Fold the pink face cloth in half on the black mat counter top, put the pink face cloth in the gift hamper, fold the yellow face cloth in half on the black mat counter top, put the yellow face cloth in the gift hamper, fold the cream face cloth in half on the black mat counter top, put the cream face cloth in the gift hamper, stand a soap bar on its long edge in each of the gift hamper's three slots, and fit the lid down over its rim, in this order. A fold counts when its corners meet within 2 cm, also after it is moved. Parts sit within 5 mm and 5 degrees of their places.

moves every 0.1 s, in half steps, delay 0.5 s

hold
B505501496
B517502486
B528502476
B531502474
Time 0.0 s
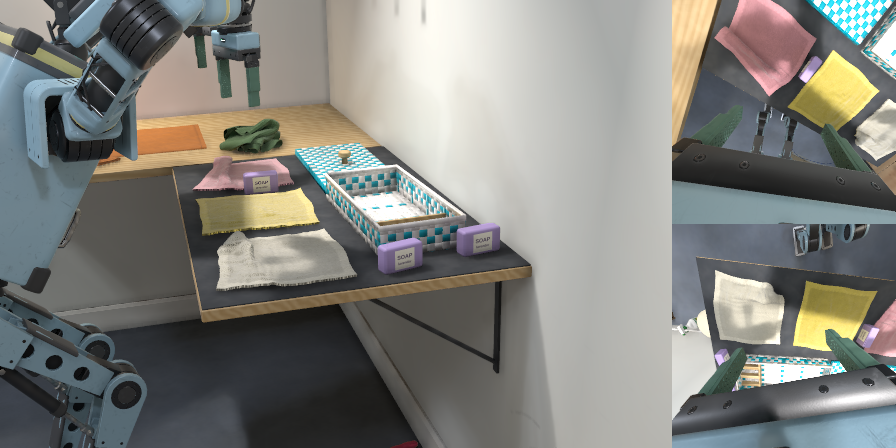C520 R452581643500600500447500585110e426537571 L426580733500600500554500416110e365544776

B523502482
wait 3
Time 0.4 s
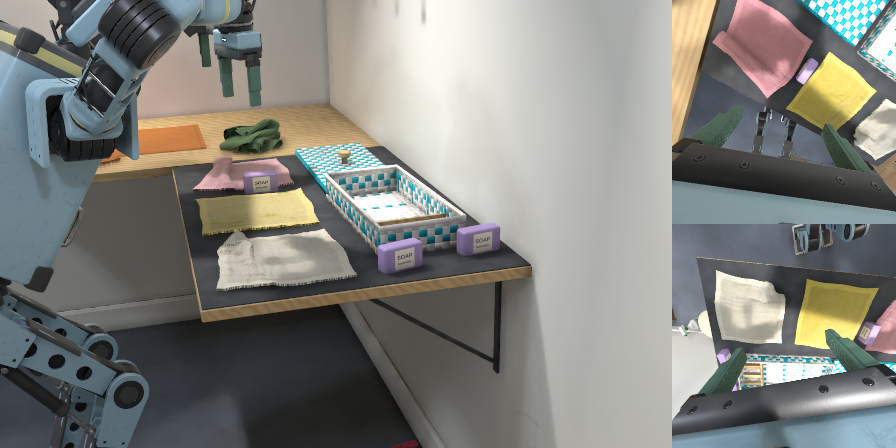C520 R456581642500600500450500587110e427537571 L433579733501600500551500414110e374544779

hold
hold
hold
hold
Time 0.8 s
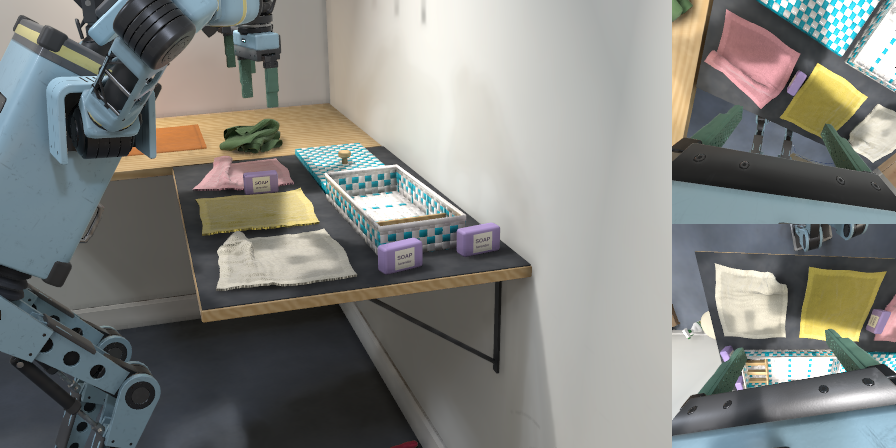C520 R461581642499600500453500588110e429537572 L441580734500600500548500412110e383544781

hold
hold
R503502497500502500500
R502502492502504500500
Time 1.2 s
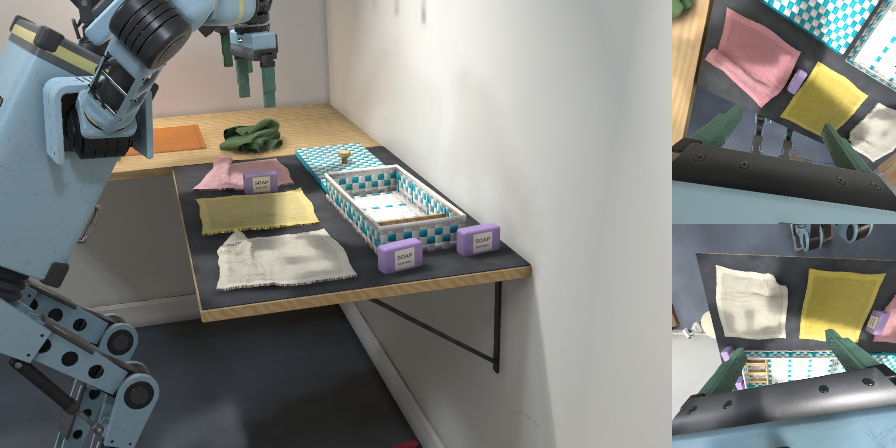C520 R460581642499600500453500588110e429537572 L441580733500600500548500412110e383544781

R503502486504504501500
R504502483504506501500e490510483
R505504481506508499500e486512480
R503506478506510499500e487518476
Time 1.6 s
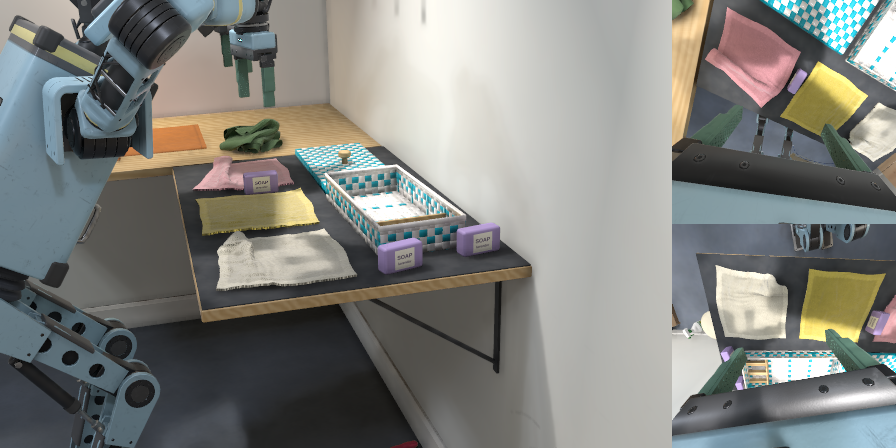C520 R461581641500600500453500588110e429538572 L441580733500600500548500412110e383544781

R506508475508510502500e490524473
R507512473510510502500e488528472
R507514473510512502500e489534470
R504516474510512502500e491538471
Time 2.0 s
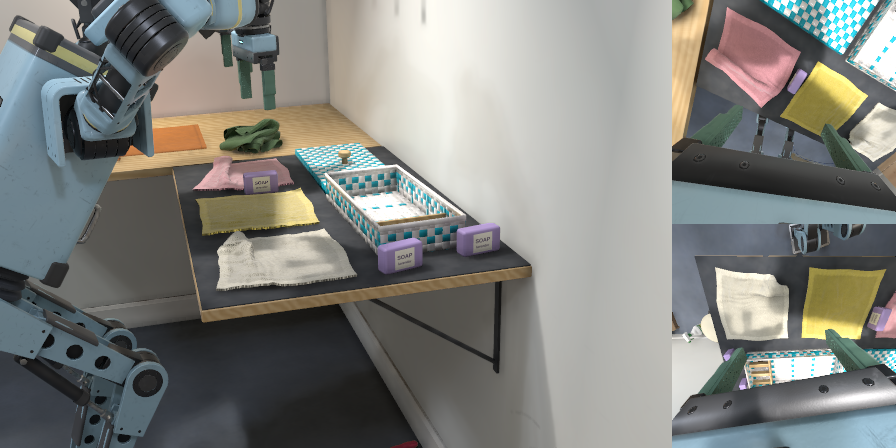C520 R461582638499600504457496590110e427540568 L441580733500600500548500412110e383544781

R504520476511512505500e491542469
R503524478513510505500e493548469
R504526483513508505500e496552472
R502530490515508508500e501554478
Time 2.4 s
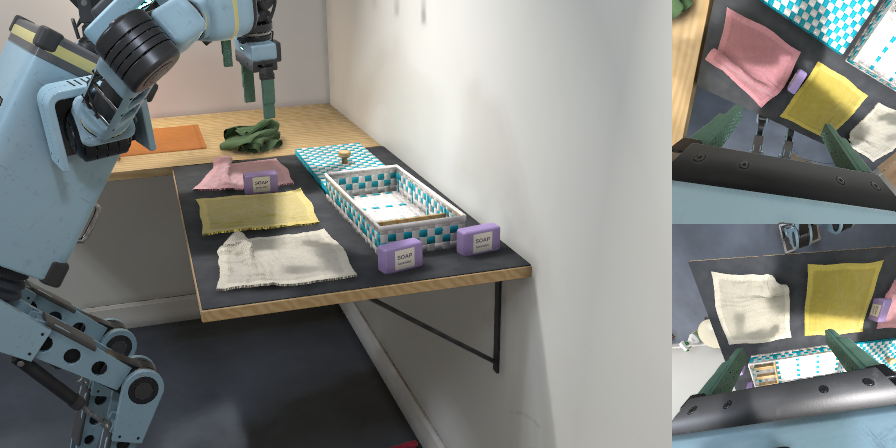C520 R463584632498599511465489593110e424547562 L441580733500600500548500412110e383544781

R501532496515506508500e505556481
R500532502515504508500
R497534512515502508500e516562492
R497536520513498507500e521560497
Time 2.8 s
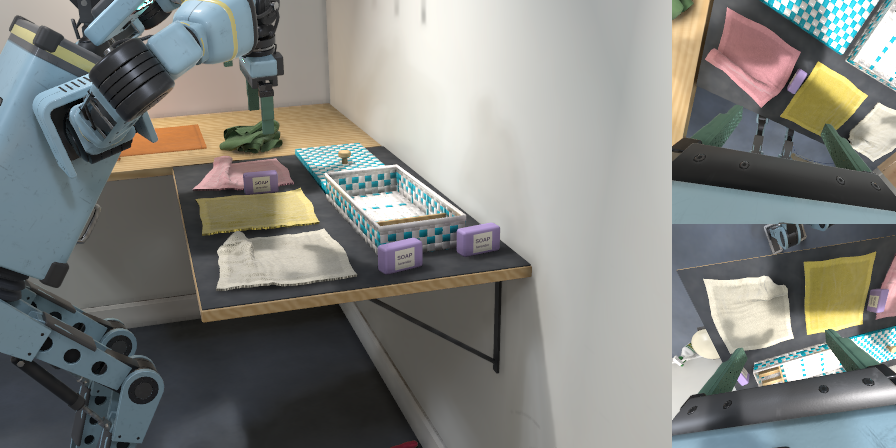C520 R463589627496598521473479594110e423557555 L441580733500600500548500412110e383544781

R497534528513496507500e528558505
R493530535512494509500e535558510
R492528543511490507500
R490526549507488506500e544550523
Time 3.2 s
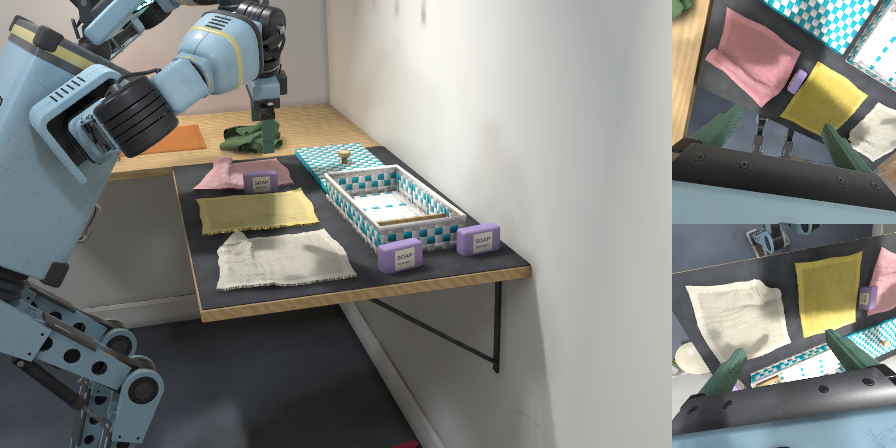C520 R463597628491594532478467592110e425571552 L441580733500600500548500412110e383544781

R487524554505486505500e548542532 Le498496501
R484520558505484503500e547532534
R481514563504482501500e552526541
R479510563500482498500e552512548
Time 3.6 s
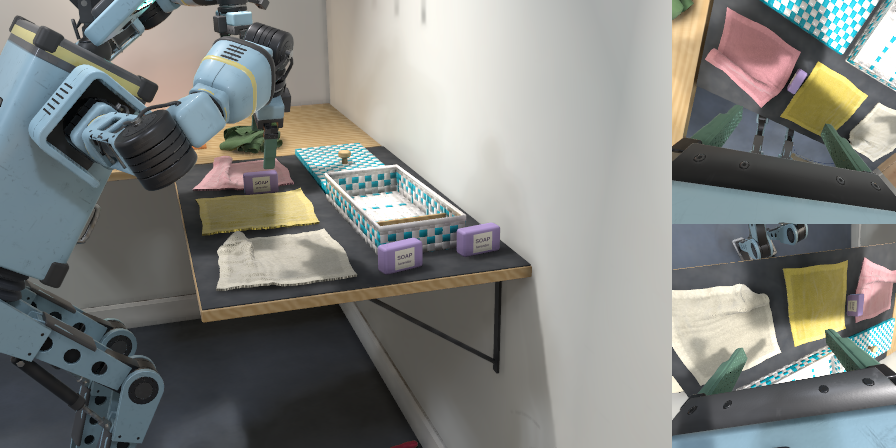C520 R462604636484590540475457587110e432583554 L441580733500600500548500412110e383544781

R478508558499480498500e548506547
R474508555497480497500e546498548
R473508553493482494500e545490552
R474504549492482490500e541482551
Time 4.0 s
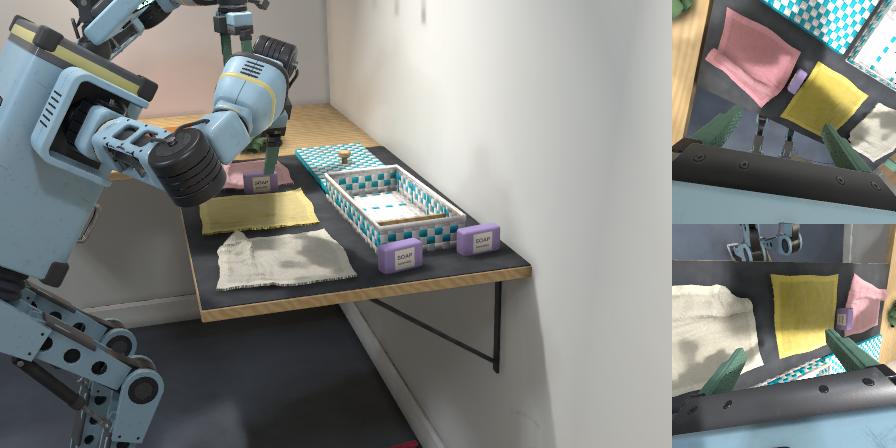C520 R458608648477588540467454582110e443591562 L441580733500600500548500412110e382544781

R475504543490482489500e537476550
R476504538490484489500e531470549
R478504532488484489500e527464548
R479504528489486487500e524462547
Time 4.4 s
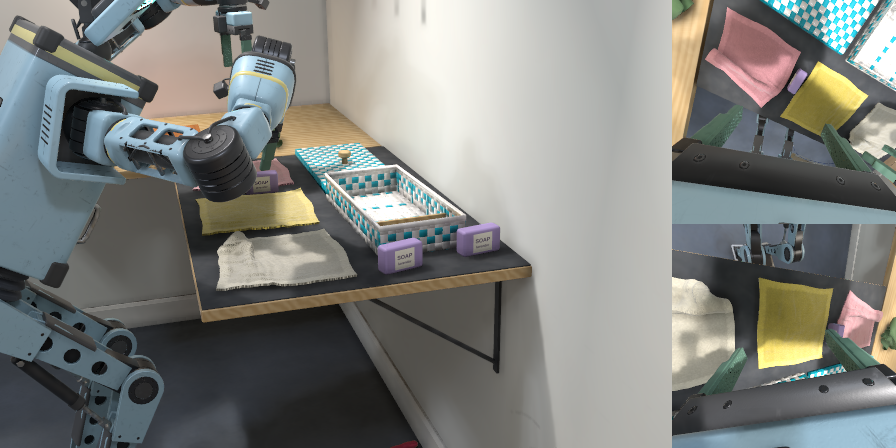C520 R453610661474590534453458578110e454591573 L441580733500600500548500412110e382544781

R482506522489488487500e519460542 Le502504500
R486504517489490487500e511456538
R490504514489490487500e509458539
R491506512489492487500e508466533
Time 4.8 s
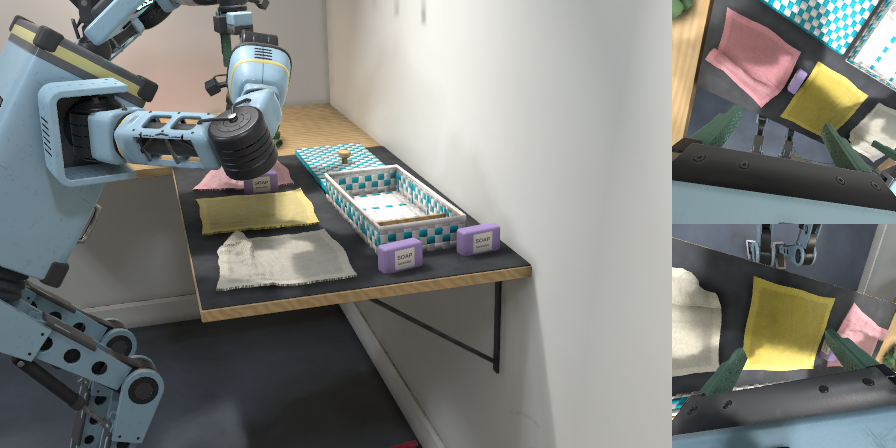C520 R448611669478595523440468574110e461584584 L441580733500600500548500412110e382544781

R494504509489494487500e505464532
R497502505490494489500e500462525
R497502503492494490500
R498502501492496490500e499474520
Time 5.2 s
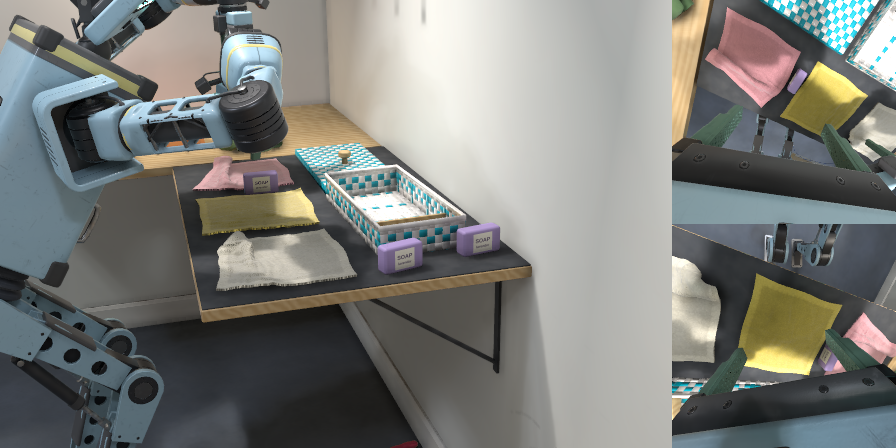C520 R444612674486598512432482571110e464575592 L441580733500600500548500412110e383544781

R498502501494498492500
R500500502495498495500
Re499490506
R500500500499500498500
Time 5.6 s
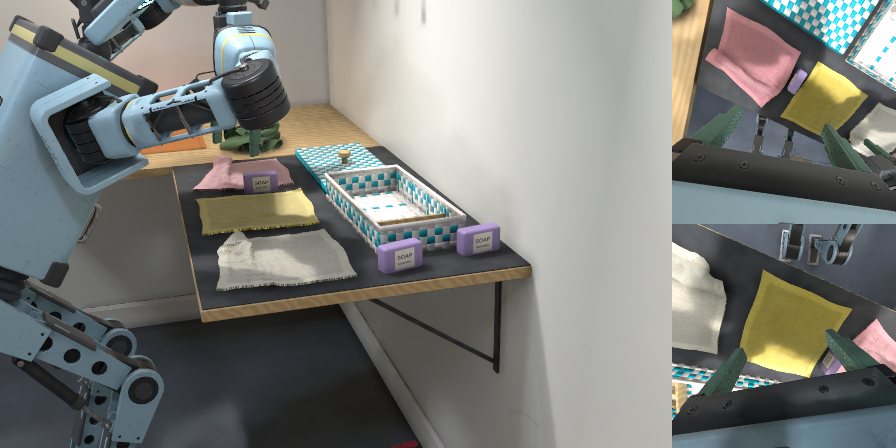C520 R443613675495600504427493568110e465568598 L441580733500600500548500412110e383544781

hold
R500500500
hold
hold
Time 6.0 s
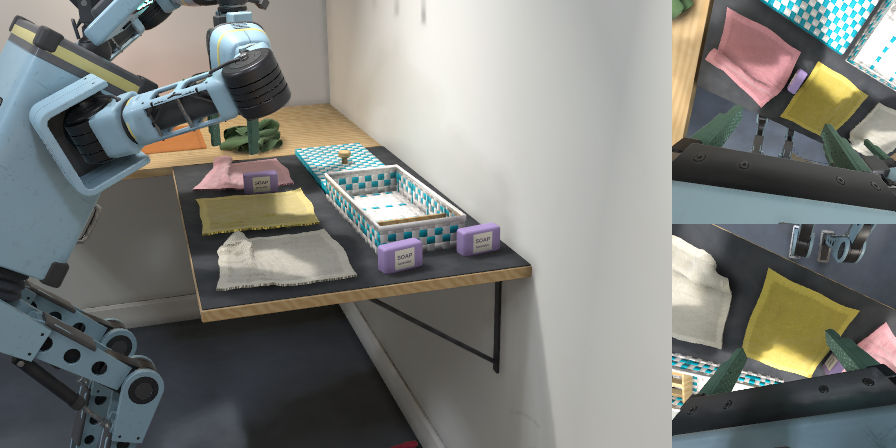C520 R443613675499600500426499567110e465564601 L441580733500600500548500412110e383544781

R496504507500498500500 L496508507500496500500
R491508518500494500493 L492518517500490500493
R483514535500490500500 L487534536500482500500
R473520551500486500486 L482546549500474500491
R466526562500482500500e512498577 L475558560500468500500
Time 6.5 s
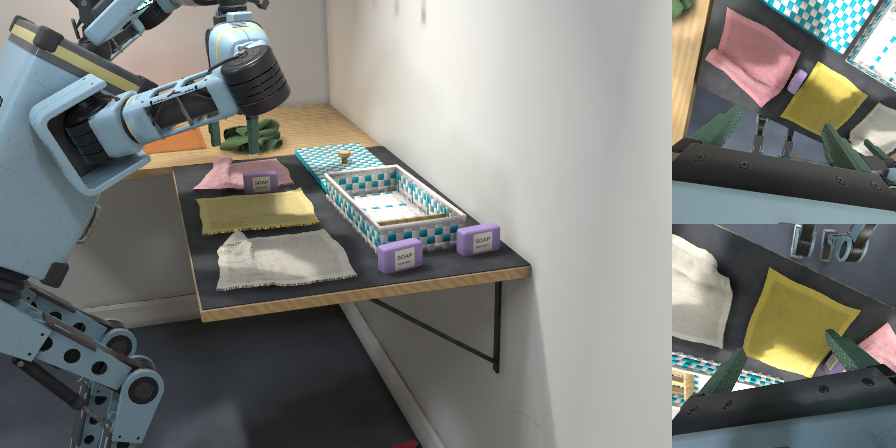C520 R443613675500600500426500567110e465564601 L441580733500600500548500412110e383544781

R465528568500480500493e508496584 L472564565500464500493e456524555
R465528570500480500500e505500588 L471566569500462500500e452526552
R463528569502480500493e502506587 L471566567500462500493e451528550
R463528569500480500500e498510586 L471566567500462500500e454532546
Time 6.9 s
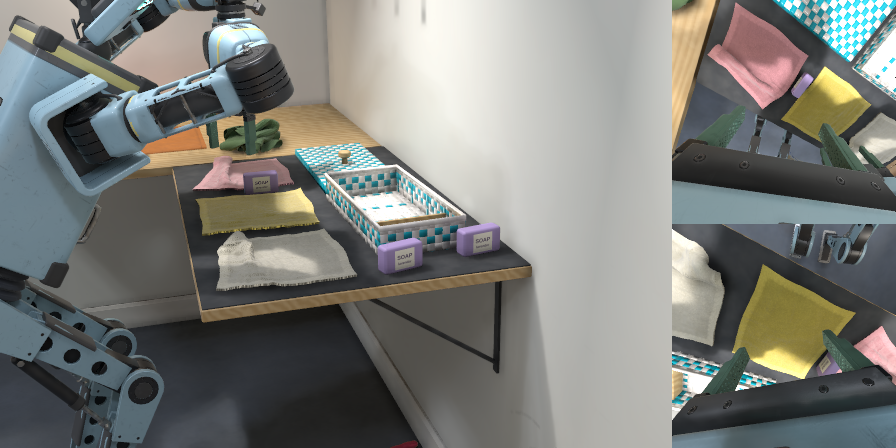C520 R440616682500600500421500562095e467564610 L438587740500600501559500419095e379547788

R465528570500480500493e491512586 L471566567500464500492e453530542
R465530570500480500500e488514584 L473566570500464500500
R465530570502480500493e483512580 L473564568500462500493
R463528569502480500500 L471566567500462500500
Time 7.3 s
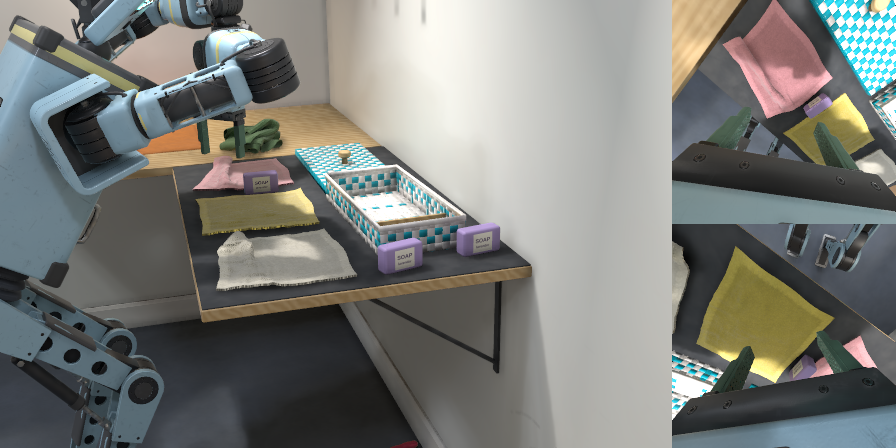C520 R432622697500600500413500549081e468564629 L432601755500600500579500439081e369553799

R465528570500480500493 L471568567500464500493
R465528570500480500500 L471566567500464500500
R465528570502480500494 L471564567500464502495
R466526564502480500500 L473560561500466500500
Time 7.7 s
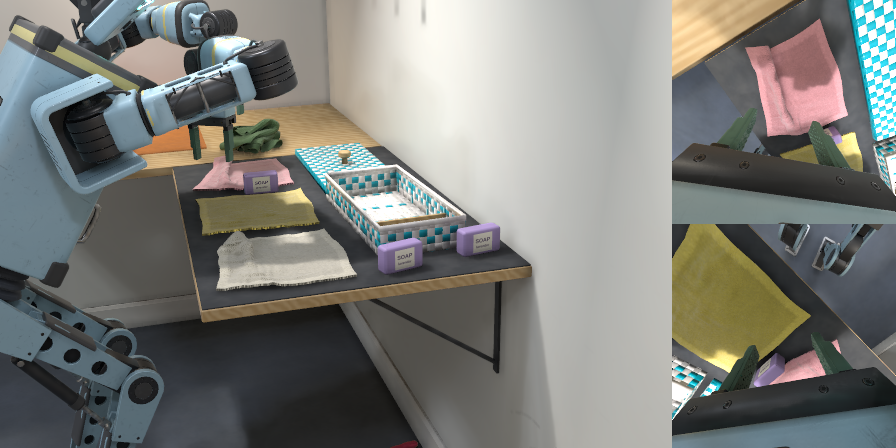C520 R424629713500600500406500535067e465567648 L426615770500600500593500464066e358560808

R470522555500484500500 L477552554502470500500
R480516538500490500500 L485536537502480500500
R488510524502494500500 L490522522500488500500
R496504509502496500500e496498509 L496510509500494500500
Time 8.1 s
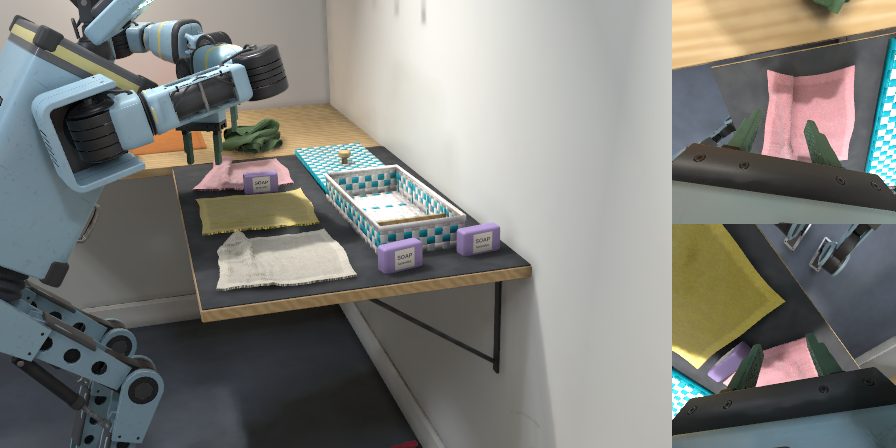C520 R416635728500600500402500520054e459572665 L420630784500600500600500491054e348569814

R500500502500498500497e495492503 L499502504500498500497
R500500500500500500497 Le502496499
hold
hold
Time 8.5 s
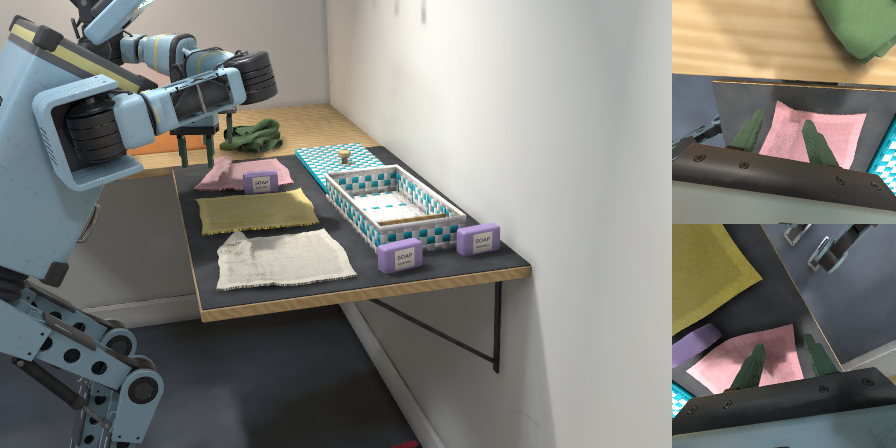C520 R411639737500600500401500511054e454575674 L416639793500600500600500508054e343573816

hold
R500508500 L498508500500500500497
R500518502500500500489 L499518498500500500488
R499534504 L497532497
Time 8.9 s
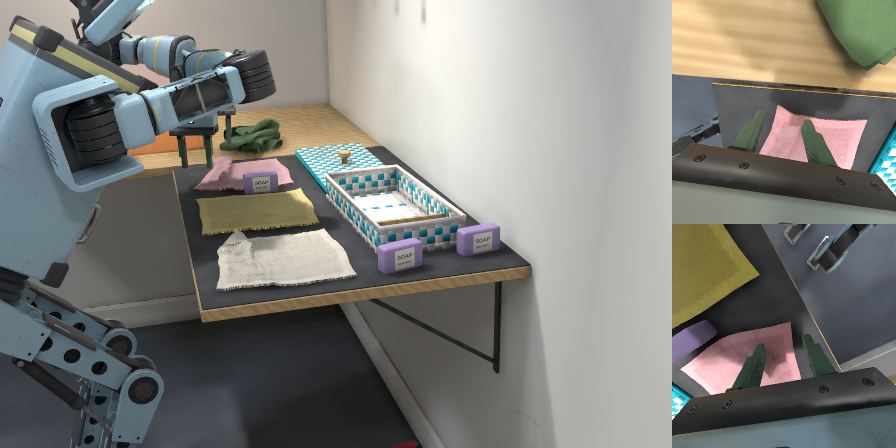C520 R411639738500600500401500511051e454574674 L416639794500600500600500509051e343573816

R499546506500500500497 L497544497
R499548506 L496546499
R499542504 L498540500
R500532500 L500532500e506506499
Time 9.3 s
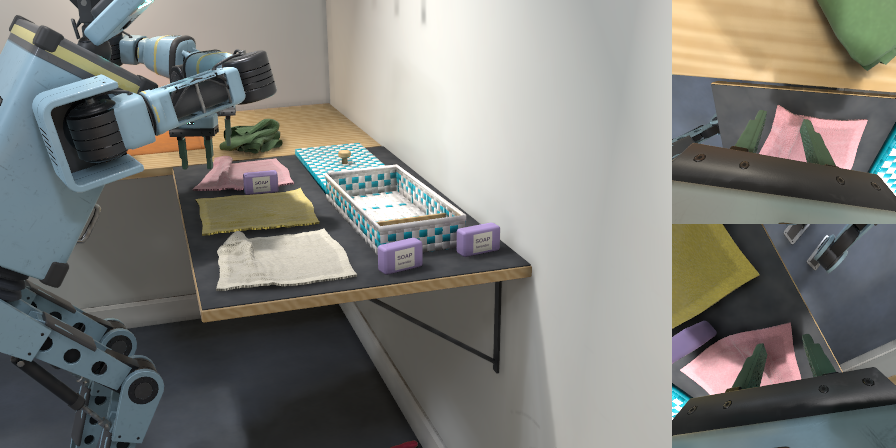C520 R411641738500600500401500511040e454575674 L416641793500600500600500509039e343574816

R500522500 L500522500502500500497
R500510500 L500514500
R500506500500500500500
L498512500500500502500
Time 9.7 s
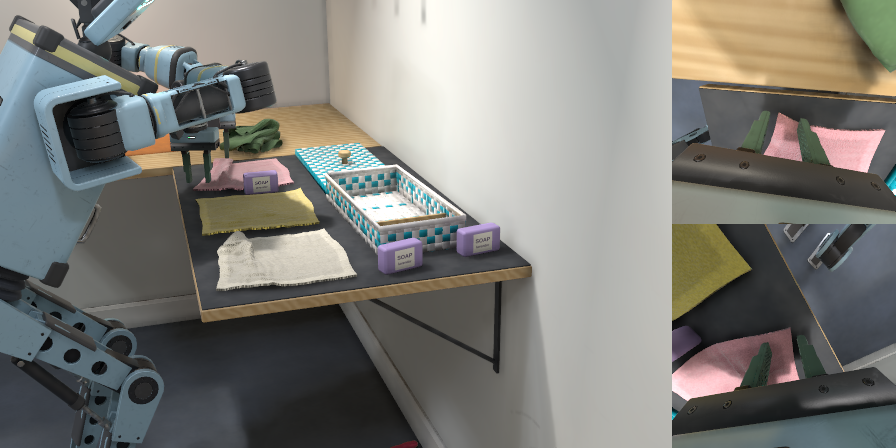C520 R411651739500600500401500511037e453581676 L415650793500600500600500509039e343578817

hold
hold
hold
R504504499500500502493 L500508500499500504493
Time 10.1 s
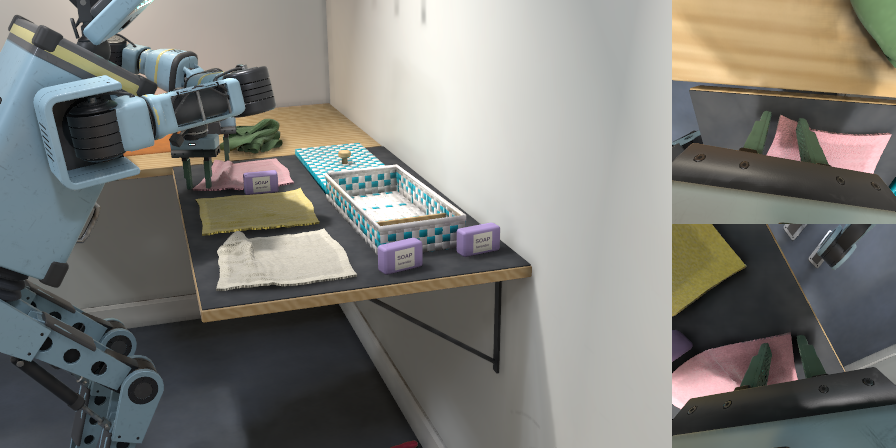C520 R411653739500600500401500511037e453582676 L415651793501600500600499509036e344577817

R508504500500500502483 L504506501499500504484
R511504498 L506506501
R506504499500500502490 L506506499500500502490
R509504498 L510506500
R511504498500500500494 L510506500500500502495
R513504499500500500494 L512506501500500502495
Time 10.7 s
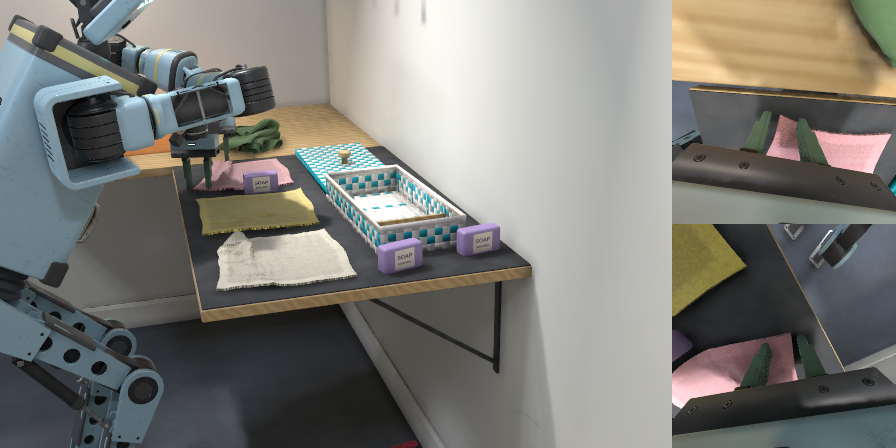C520 R412653739501600500401501511028e454582676 L416651793501600500600499509023e344577817

R511504498 L510506500
hold
hold
R506504499500500500490
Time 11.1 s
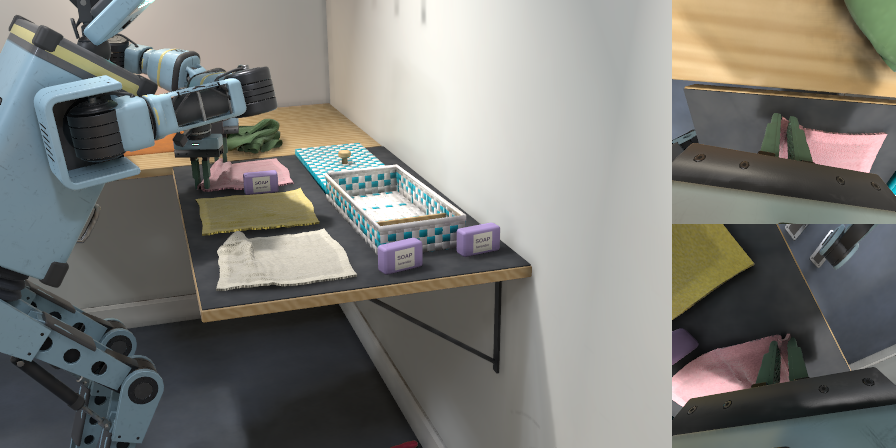C520 R413653738500600500401500511005e455582675 L418651793501600500600499509005e346578816

hold
R506502499 L506504501
R513496499498498500500 L508498500
R521484499498496500500 L514486501
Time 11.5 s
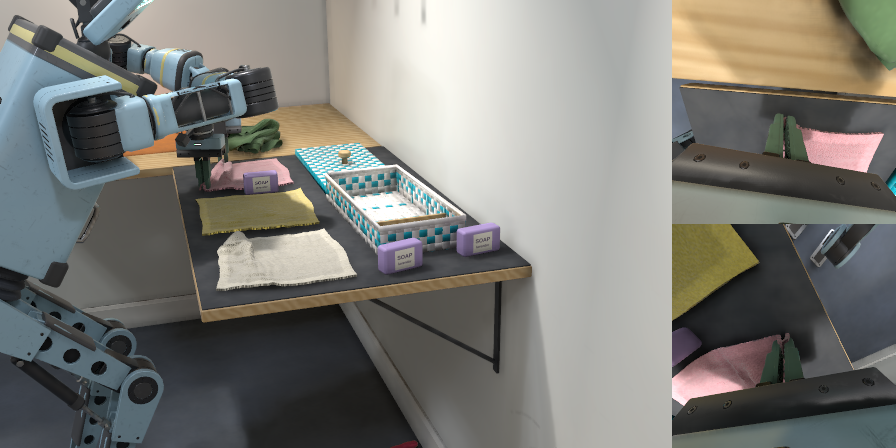C520 R414653738500600500401500511004e455582674 L419651793500600500600500509004e347578816

R533462502500492500500 L522464501500496498500
R545444503500490500500e509464482 L526444502500494498500
R553434503500488500500 L530432503502494500500
R557430504500486498500 L534430502500494500500
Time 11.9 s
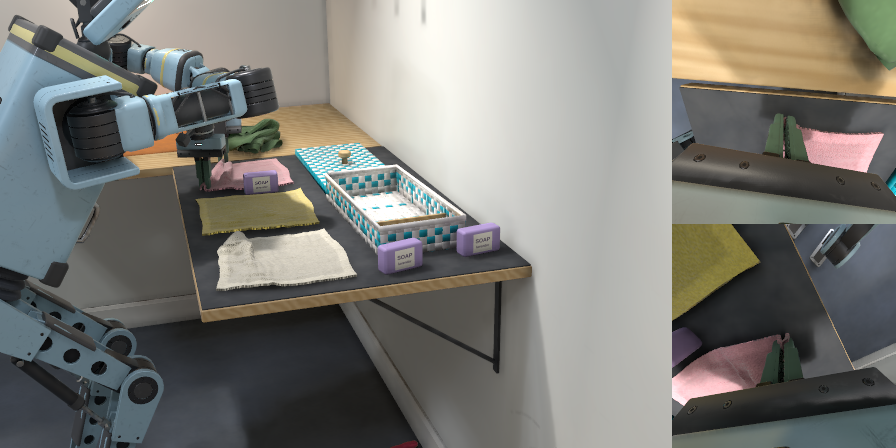C520 R415653738500600501401500511003e455582674 L419651793500600500600500509004e348577816

R565438505500484500500 L539438501500494500500
R570450507500482500500 L542452504500492500500
R575482506498482500500 L544482505500492500500e537486482
R577514506499482498500 L544514505500492500500
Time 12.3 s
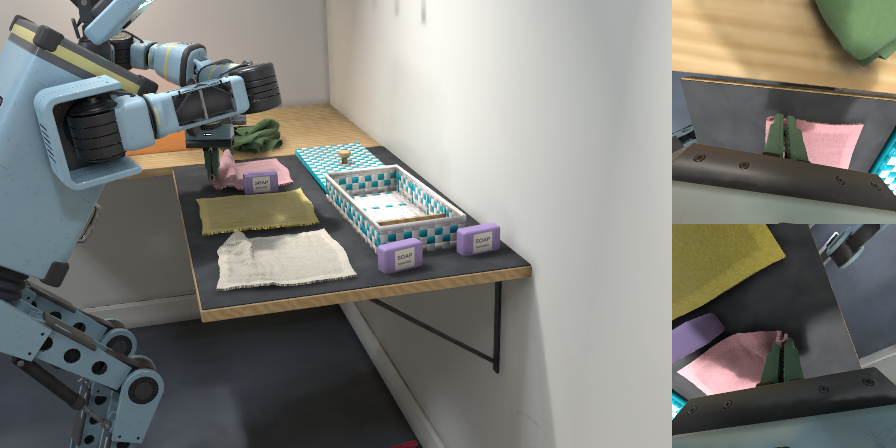C520 R423643739500600500400500505003e457576669 L424642794500600500599500512004e351573814

R568542506500482498500e509522490 L540540504500492500500
R563556505500484500500 L534556502500492500500
R557560504500486500500 L530560503502492500500
R549556504500488500500 L528556503
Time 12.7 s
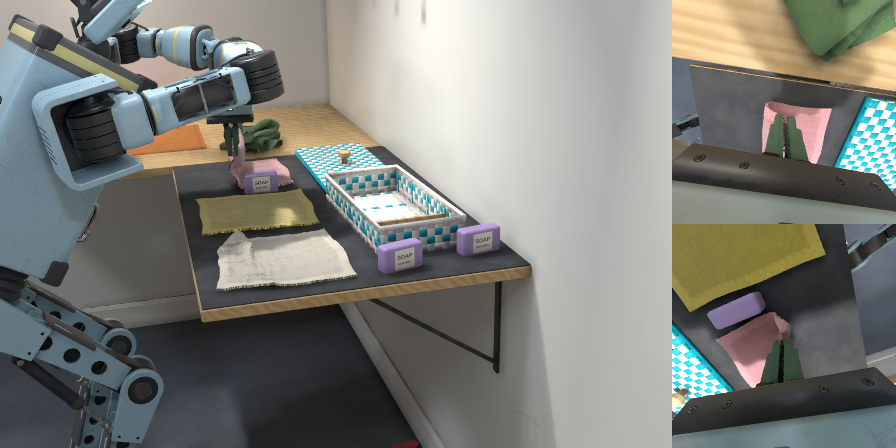C520 R438631740500600500400500493003e459573665 L433630794500600500599500517004e358569811

R536542503500490498500 L520542501500496500500
R522526501500494498500 L512526503
R510512500 L506512501500498498500
R502502500500498500500
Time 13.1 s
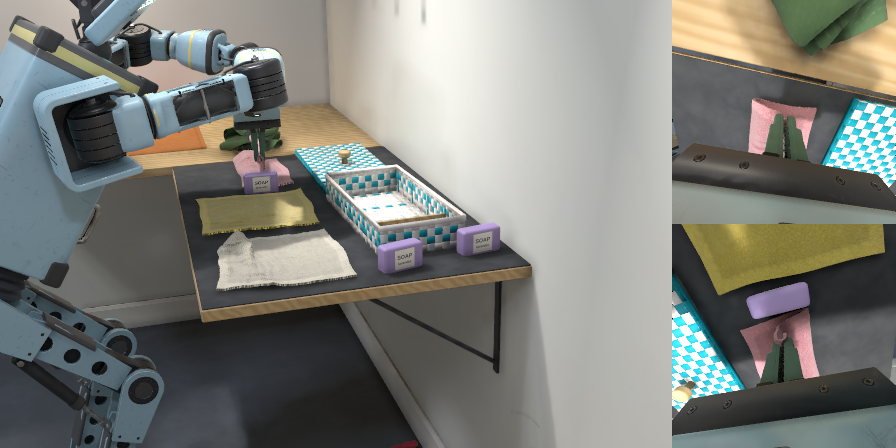C520 R452641741500600499402499481003e461580665 L441639795500600500597500523004e367574808

R500500500
hold
hold
R508504502 L496502499
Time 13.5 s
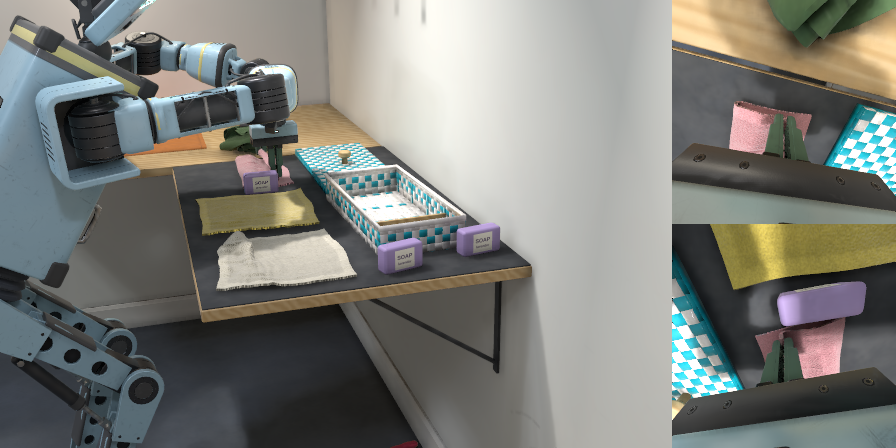C520 R459649742500600500403500475003e461585665 L445647795500600500597500525004e370577807

R514508503 L495506497
R517508504 L502506499
R519504505500498500516 L514502503500500502516
R521500505 L519500505
R521500505500500500532 L521502505500500500532
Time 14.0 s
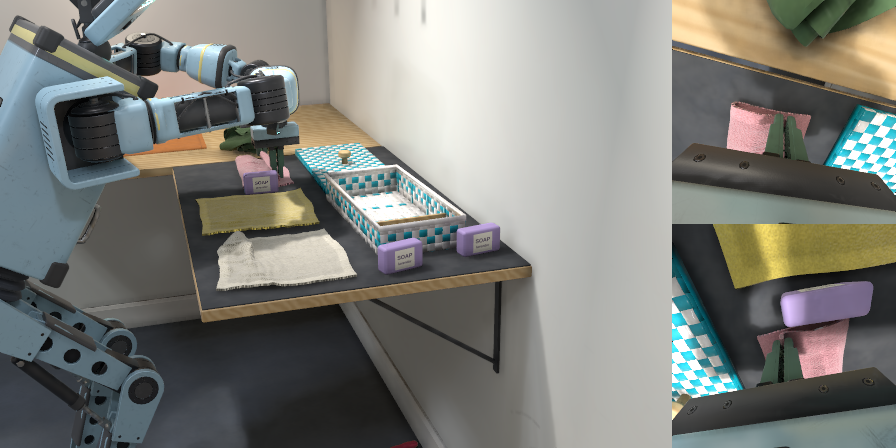C520 R460649742500600500403500475003e461585665 L445648795500600500597500525004e370577807

R524500504 L523502508
R526500502500500500493 L524500512500500500492
R527502500 L524500510
R523504499500500498479 L520504509500500500479
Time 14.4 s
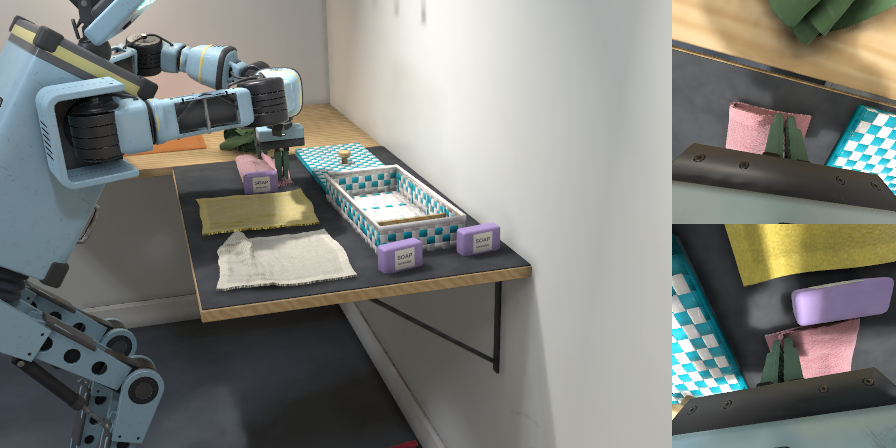C520 R464650743500600500403500474015e461586666 L447648795500600500597500525015e372578806

R515508499e500500502 L511510505
R506510499e500500502 L503510503
R498494500e500492498 L500494502
R494474499500500500503 L497474497500500498503
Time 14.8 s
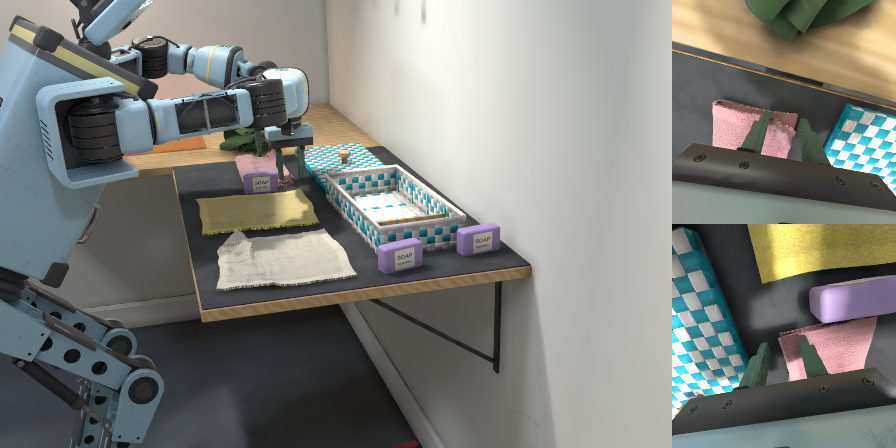C520 R469650743500600500403500475028e460587667 L452648797500600500597500525028e377580803

R484460500 L494458490
R471454501500500500531 L491454487500500500530
R471462501e501486496 L491462486e492472500
R477476501e499482496 L493476488
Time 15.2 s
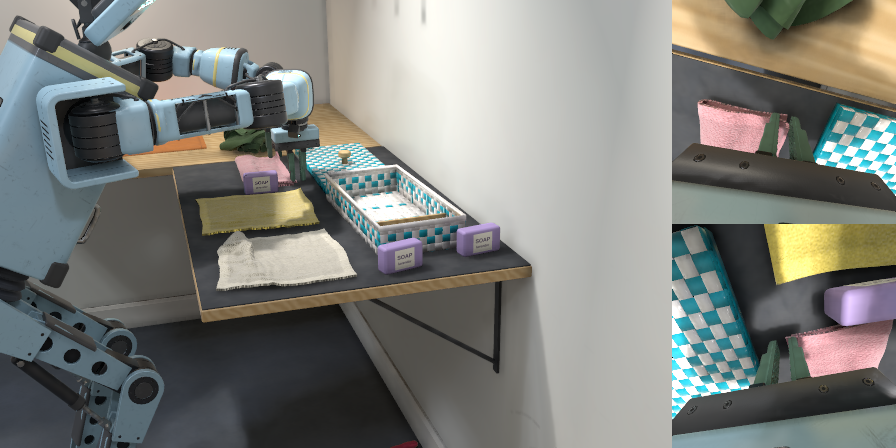C520 R472652743500600500403500475014e460587667 L454650798499600500597501525014e378580802

R487490501 L498490493
R496496501 L499498498
hold
hold
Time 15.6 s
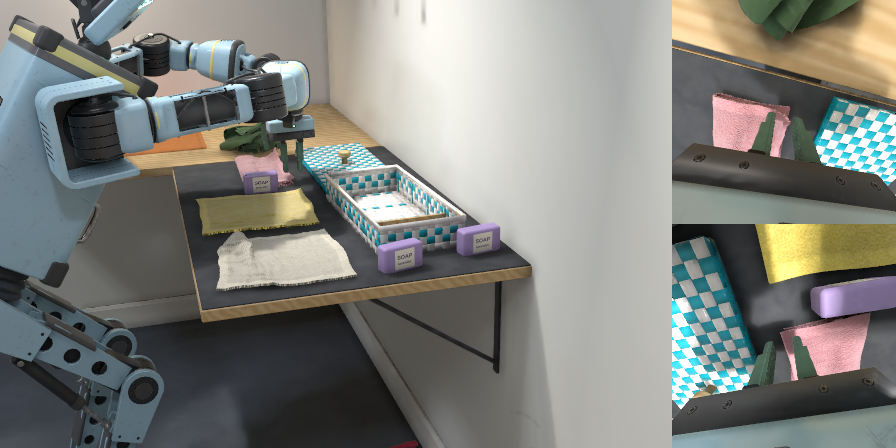C520 R467643743501600500403501474039e460582666 L452641796500600500597500525039e376575803

R502512500499500506500 L504512501499500506500
R503526503497500512495 L508526502498500510500
R505544503496500516500 L512546503497500514500
R507554504496500516500 L510554502497500514500
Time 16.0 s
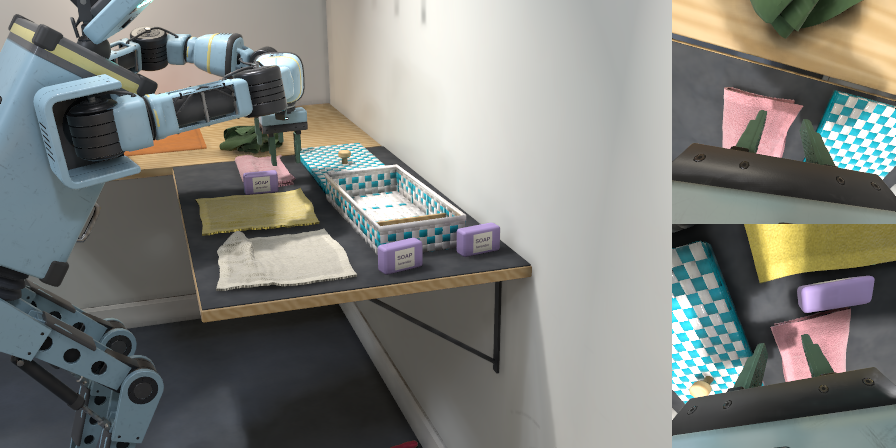C520 R465641743501600500403500475048e460580666 L452639795500600500597500525048e375574803

R503548503498500510500 L506548501498500508500
R500532502499500504491 L502534500500500502489
R496516499500500502500 L496516499500500502500
R492506498499500504489 L492504498499500506490
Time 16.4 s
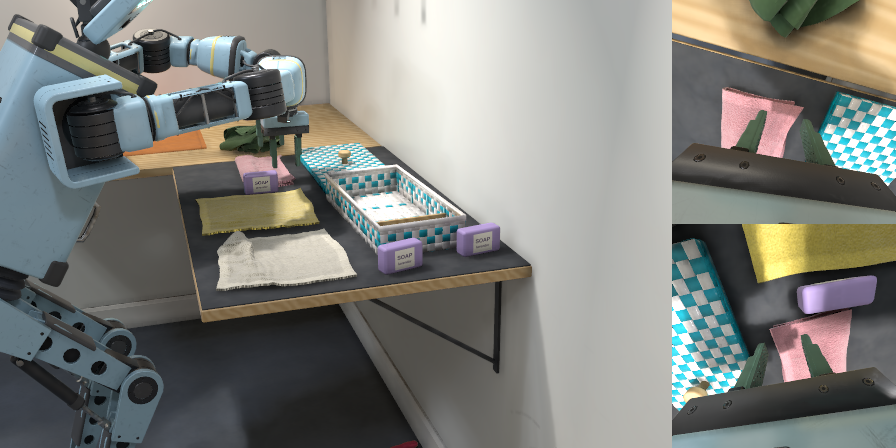C520 R465645744495600498403494475043e459585668 L453643795495600499597505525048e380577800

R488506497498500508500 L490504498498500510490
R493506496497500512490 L488504497497500512490
R486506497495500519500 L486502497495500519490
R489508495494500523493 L484502496494500525490
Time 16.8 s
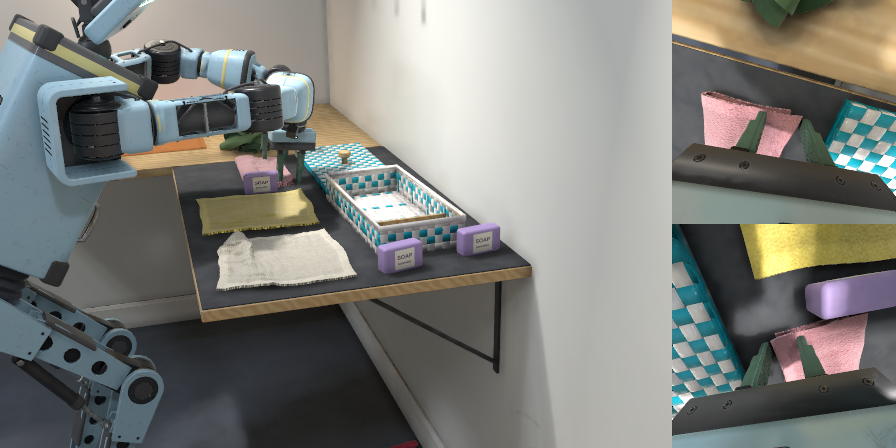C520 R466653744488599497404488475034e458590670 L454652795489599497596511525038e384582797

R487508495494498515493 L486504497496500517492
R491510496497500505500 L488506497498500508493
L492504498
R493512496
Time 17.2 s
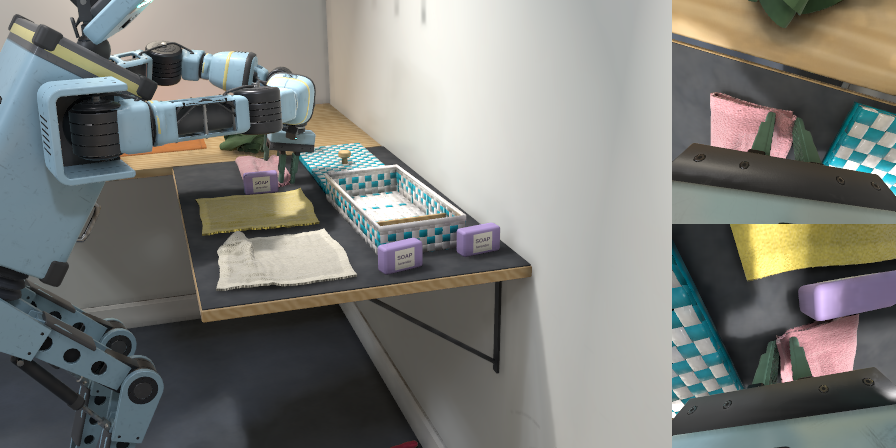C520 R464653743480598495405480475013e457592672 L451652795482598495595519525018e387583795

hold
L496506501
R493510496498498500500 L496504501500500500500
R491502496499498496500 L494498501501500496500
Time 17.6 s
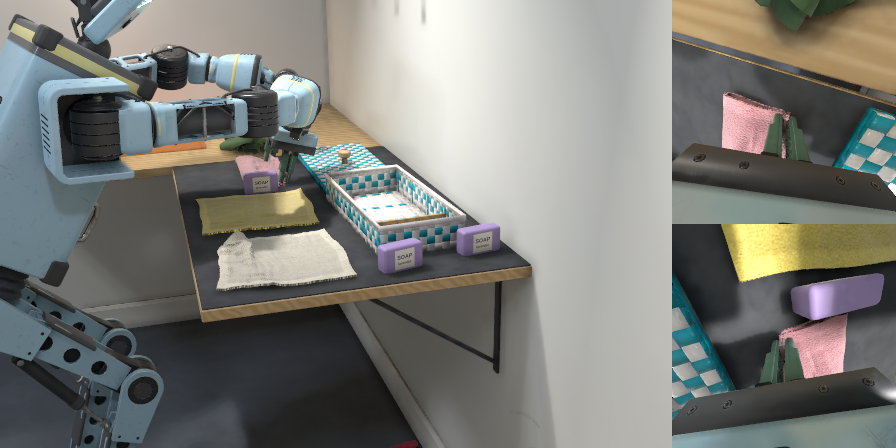C520 R462652743471596494408471476005e456593673 L449652794472596493592529525007e389585792

R487492495500500492500e513484487 L490488500502500490500
R483474494502500484500e518466476 L486468499504500483500
R482456491506500477500 L482452498508500477495
R481444493507500473500 L483444496509500473500
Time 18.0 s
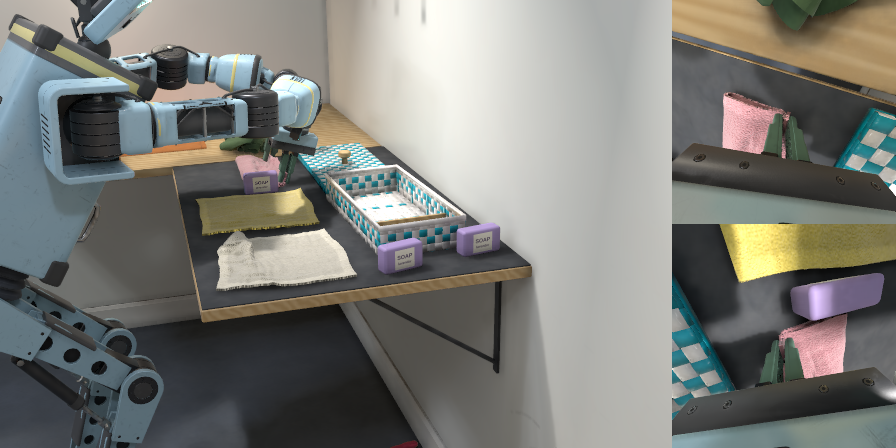C520 R462652743472596494407471475005e456593673 L449652794472596493592529525007e389585792

R483448494507500473500 L483448494507500473500
R488462497505500481500 L488460497505500481500e449468525
R492476498503500488500 L492476498503500488500e472478512
R499488498501500494500 L498490500501500494500
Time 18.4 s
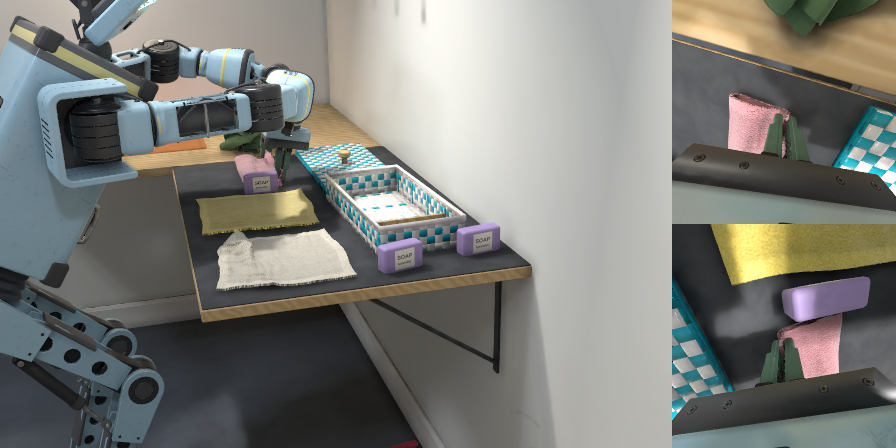C520 R459647742483599496405483475005e460587668 L446646794484599496595517525004e379578801

hold
R500500500 L500500500500500498500
L500500500
hold
